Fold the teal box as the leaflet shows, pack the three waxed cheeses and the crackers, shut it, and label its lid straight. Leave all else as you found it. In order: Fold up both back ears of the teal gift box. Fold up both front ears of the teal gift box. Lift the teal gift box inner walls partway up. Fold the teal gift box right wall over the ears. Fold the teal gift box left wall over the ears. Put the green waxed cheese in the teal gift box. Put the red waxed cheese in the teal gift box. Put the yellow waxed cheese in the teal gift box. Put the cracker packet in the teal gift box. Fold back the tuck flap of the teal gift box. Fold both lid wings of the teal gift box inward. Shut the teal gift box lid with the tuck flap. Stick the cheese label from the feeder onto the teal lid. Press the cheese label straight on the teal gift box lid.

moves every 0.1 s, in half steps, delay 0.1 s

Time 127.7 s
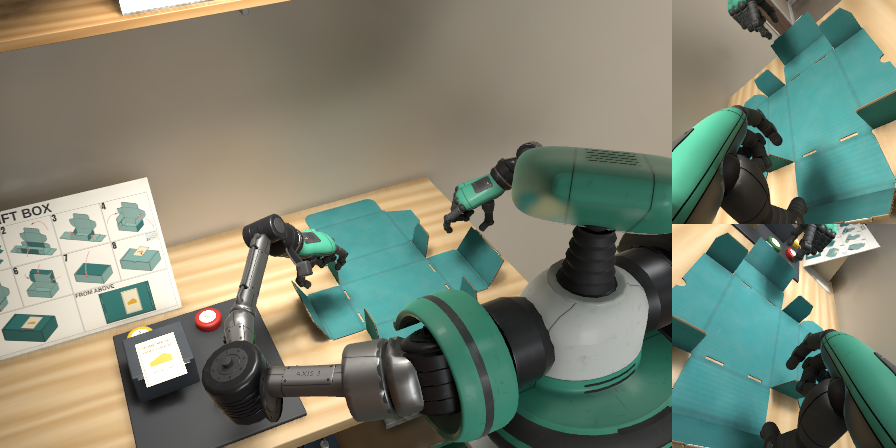C538 R563734541487599508402489481042t515508617i515586618m506544575r490540567l479539560e659701497 L484735508502599514419510442041t515491617i515414619m506456574r490460566l479461559e457693406

hold
Lt500501501i500499501m500500501
Lt501505504i501494504m500500512r500500503l500500501
Lt501511506i503487506m499489532r499498527l501502514
Lt499516505i505487505m498459546r497473551l499491538
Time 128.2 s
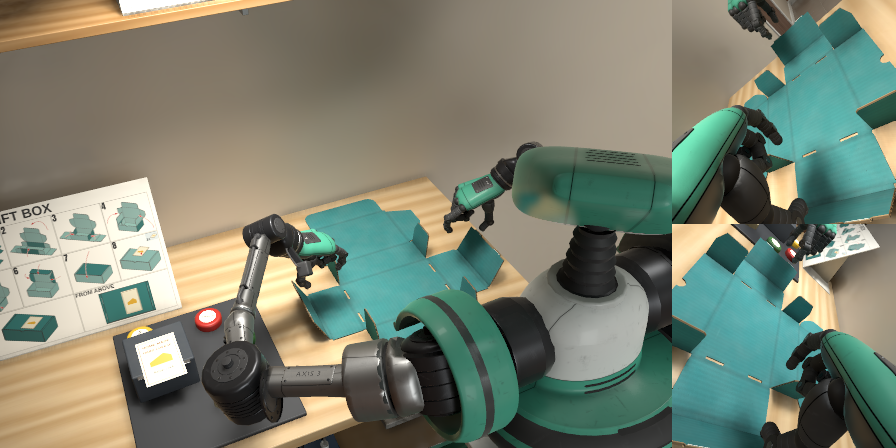C538 R563734541487599508403489481042t515508617i515586618m506544575r490540567l479539560e659701497 L484735508502599514419510442044t515493619i516412621m506457578r490460567l479461560e457693406

Lt496514502i504491502m499446536r497441548l493459546
Lt501509500i503496500m499458515r499443525l491438527
Lt501504500i501496499m500478501r500463503l495451504
Lm500488499r500484498l499475493
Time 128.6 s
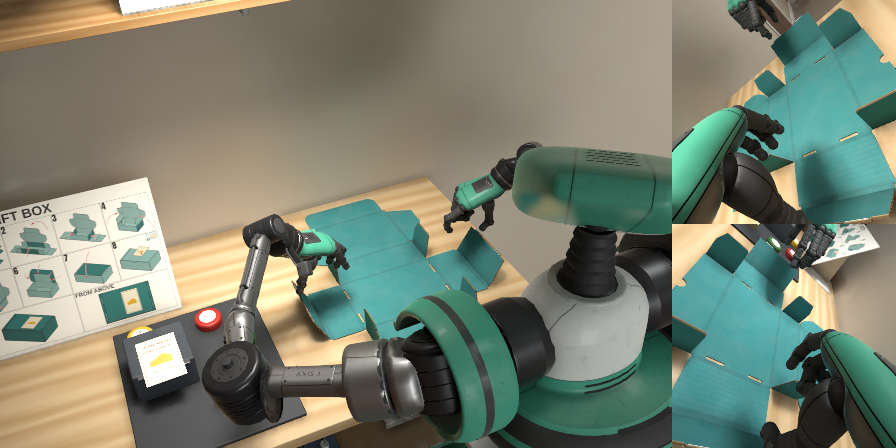C538 R563734541487599509403489481042t515508617i515586618m506544575r490540567l479539560e659701497 L484735508502599514419510442095t514511623i521397625m504406626r487409624l473423610e457693406

Ll501490495
Rt500499501i500501501 Ll500495497
Rt501495504i501506505m500501511r500499504l500500501
Rt503489506i503513506m499512532r499502524l501498514
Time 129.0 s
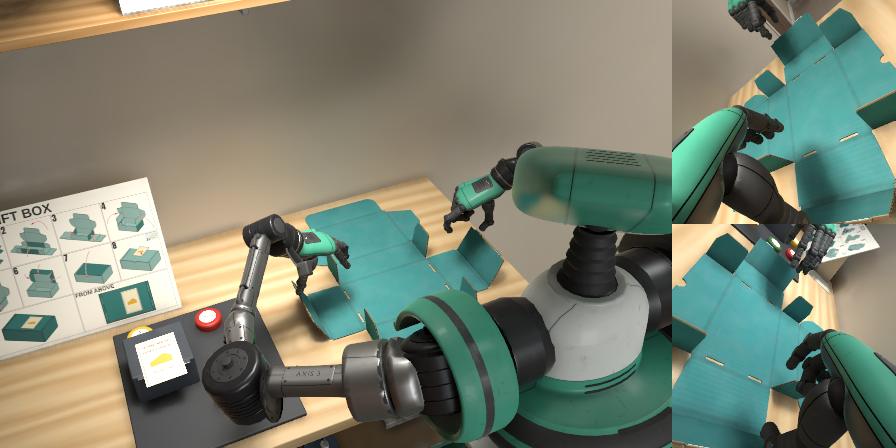C538 R563734541487599509403489481042t515508617i515586618m506544575r490540567l479539560e659701497 L484735508502599514419510442096t515512623i521394624m504394625r487393622l472398603e457693406

Rt500485505i505513505m498541546r497527550l499509537
Rt498486502i505509502m499554536r498561547l495542545
Rt499492500m499542515r499559525l491561527
Rt500496499i501503499m500522501r500532505l494552503
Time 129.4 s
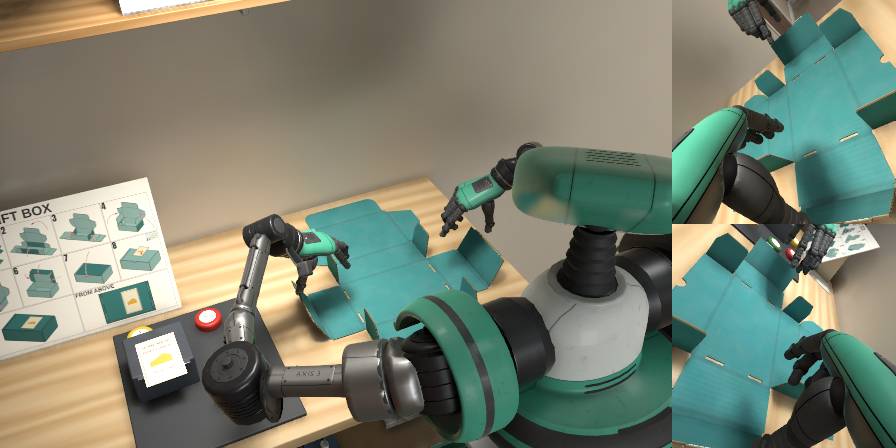C538 R563734541487599509403489481086t515491624i520602625m504581624r488568619l477551601e659701497 L484735508502599514419510442096t515512623i521394624m504394625r487393622l472398603e457693406

Rm500511499r500513498l499521495
Rm500507500r500507499l500509495
hold
hold
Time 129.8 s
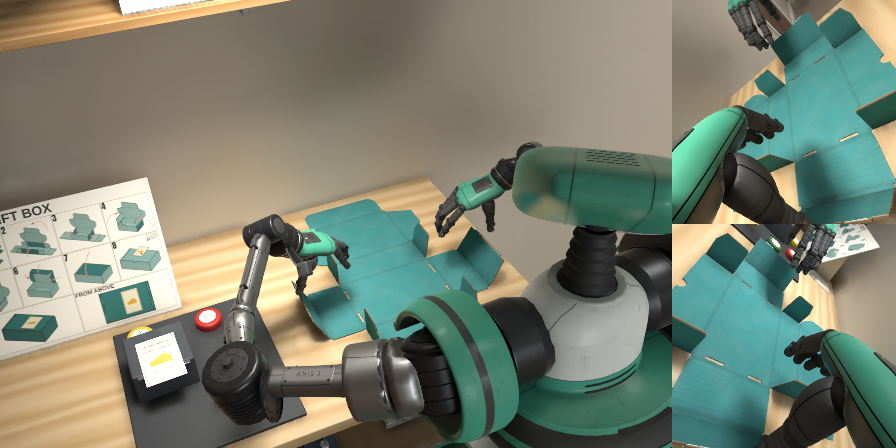C538 R563734541487599509403489481096t515488623i521605624m504605625r488604622l473598605e659701497 L484735508502599514419510442096t515512623i521394624m504394625r487393622l472398603e457693406

hold
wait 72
R500498494502500500500t500503501i500499501m500499500l500501500 L500500504500502502500t500498501i500501500r500501500l500501501
R497500474512496501500t500511502i500490502m500494500r500494500l500494503 L505500522498506502500t500488502i500506501m500506500r500506500l500505503
R495504450526494501500t500516501i500484501m500488500r500488500l500490505 L510502541496510502500t500483502i500511501m500512500r500511500l500509505
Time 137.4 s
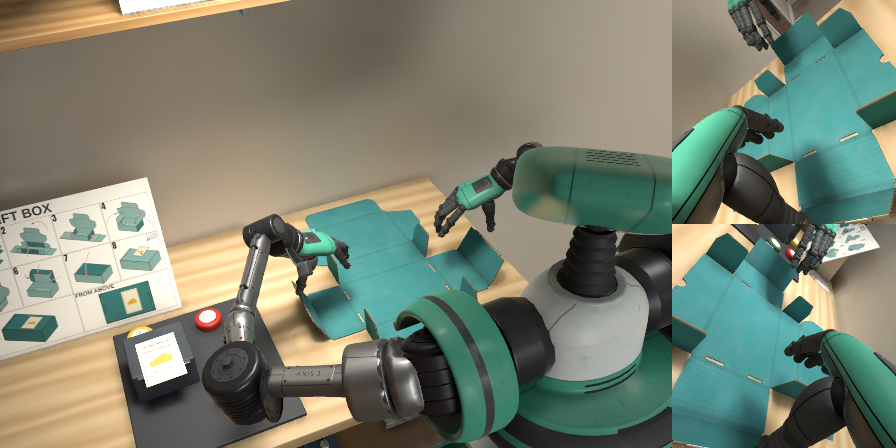C538 R563733541487599509403489480096t515488623i521606624m504606626r488607622l472601604e659701497 L484735508502599514419510443096t515512623i521395625m504394625r487393622l472397603e457693406

R496506436532492504500t500513501i500491500m500489500r500489500 L513504553494512504500i500508500m500512500r500511500l500508504
R496506432534490504500t500510500i500496498m500489500r500489500l500490502 L511504555494512504500t500491500i500506499m500512500r500511500l501510504
R494506434534490504500t500511500i500495499m500488500r500489500l500488501 L513504555494512504500t500491499i500507499m500512500r500512500l500511502
R492506433534490504500t500511500i500490500m500488500r500489500l500487500 L511504555494512504500t500490499i500509499m500512500r500511500l500512501
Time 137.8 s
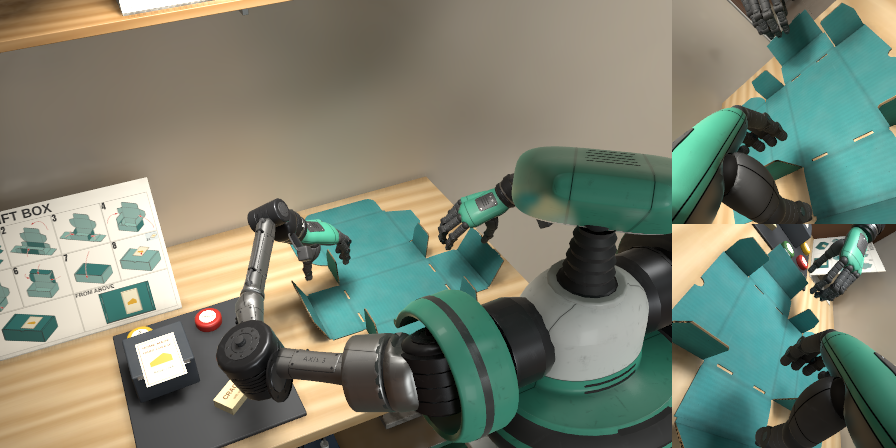C538 R562734530484595528404492474072t515505625i521591626m504593626r488593622l472589609e668700492 L486736518501599510414506449072t515495625i521408626m504408625r487407622l472408608e462694419

R494506434532490504500t500510500i500488500m500488500r500489500l500488500 L511504555496512504500t500490500i500510500m500512500r500512500l500510500
R494506434532490504500t500509500i500488500m500488500r500488500l500494500 L511504555496512504500t500490500i500512500m500512500r500512500l500510499
R494506434534490504500t500509500i500488500m500487500r500488500l500495500 L513504555496512504500t500491500i500512500m500512500r500512500l500510500
R494506438532490504500t500508500i500495500m500494500r500495500l500496500 L511504553494510504500t500491500i500512500m500505500r500506500l500504500
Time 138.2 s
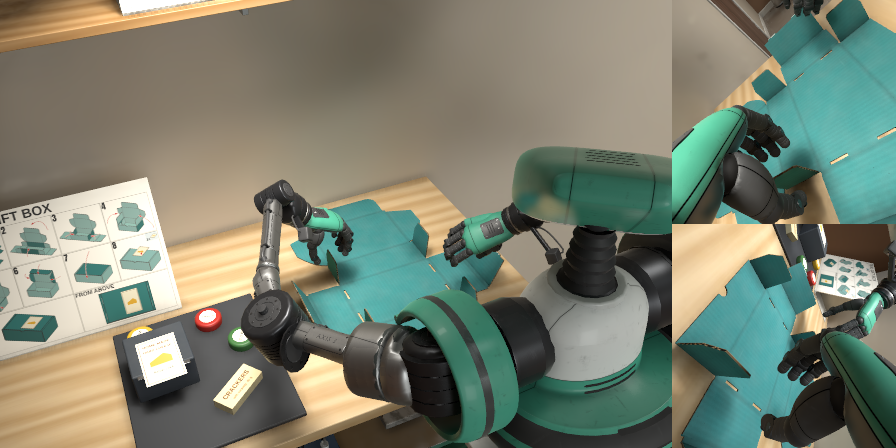C538 R560735518479585548406496466044t515518625i521577626m504577626r488578622l472574609e674700487 L488737528500600506410503456045t515482625i521421626m504424625r487423622l472424609e470693435

R498504460520492501500t500504500i500494500m500495500r500494500 L508502533496506504500t500498500i500506500m500505500r500505500l500503500
R499500484508496500500t500502499i500497499m500498499 L503500512t500497500i500504500
Rt500509498i500493499m500495499 L498500500502500502500t500495499i500503499m500503499
Rt500503499i500498500m500499500 Lt500498500i500501500m500501500
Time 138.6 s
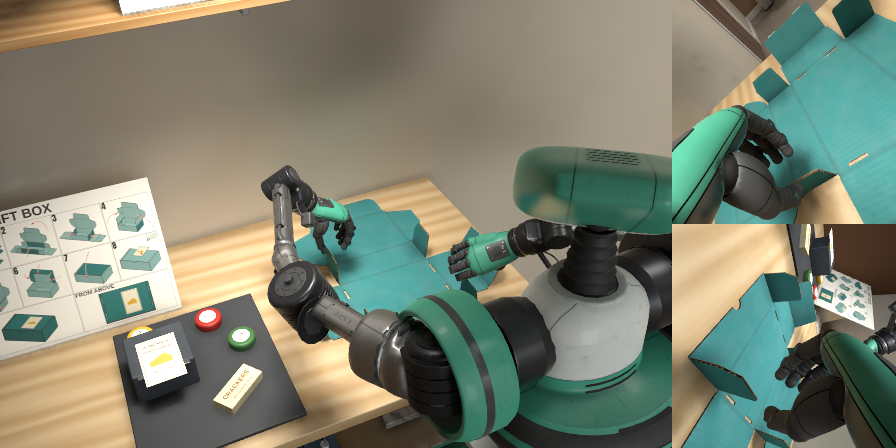C538 R560735510475576559408500461028t515525625i521569625m504568625r488569622l472570609e677700485 L490737535499600502408500461029t515476624i521432626m504432626r487431622l472430609e479689445

Rt500507499i500497500m500498500 L498500500
Rt500496501i500502500m500501500
Rm500501500
hold
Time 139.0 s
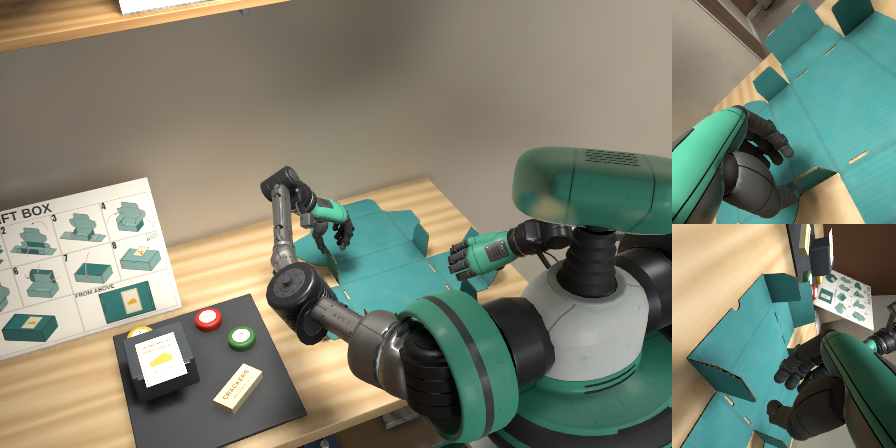C538 R559735510475576559408500461020t515531624i521565625m504566625r488568622l472570609e677700485 L490738535498600503408500461026t515474624i521433626m504433626r487432622l472430609e478689445

R500500500
R500516500 L500516498
R500546500 L500544500
R500562500 L500562500
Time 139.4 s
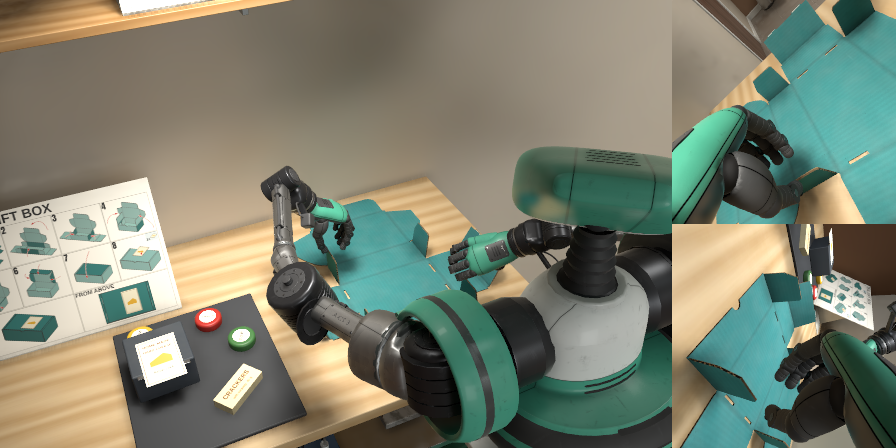C538 R559736510475576559408500461026t515526624i521567625m504567625r488568622l472570609e677701484 L490738535498600503408500461026t515474624i521433626m504433626r487432622l472430609e478690445

R502556500 L500554502
R502536498 L500534500
L500514500
hold
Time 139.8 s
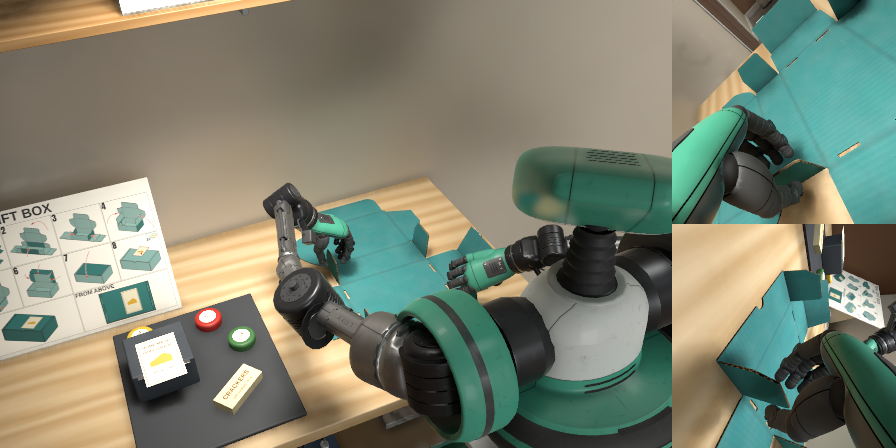C538 R560747510475576559408500461026t515526624i521567625m504567625r488568622l472570609e677704482 L490749535499600503408500461026t515474624i521433626m504433626r487432622l472430609e481694446

hold
L500500500
R500500502t500505500i500497500m500495500r500494500l500495500 Lt500495500i500506500m500505500r500506500l500505500
hold
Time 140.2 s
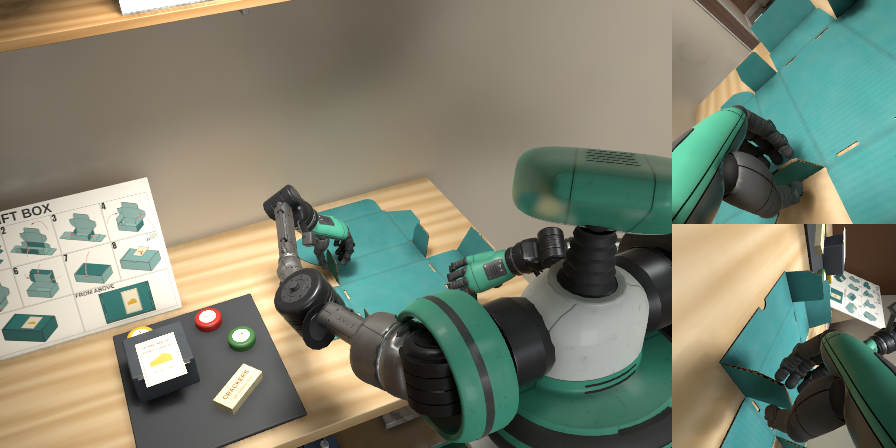C538 R560747509475576559408500461026t515526624i521567625m504567625r488567622l472569609e677704482 L490750535498600503408500461025t515473624i521433626m504433626r487432622l472430609e481694446

Rt500505500i500497500m500495500r500494500l500495500 Lt500495500i500506500m500506500r500506500l500505500
Rt500504500i500496500m500495500r500494499l501494500 Lt500495500i500506500m500506500r500506500l500505500
Rt500504500m500495500r500494500l501494500 Lt500496500i500506500m500506500r500506500l500505500
Rt499504500i500496500m500495500r500495500l500494500 Lt500495500i500506500m500506500r500506500l500505500
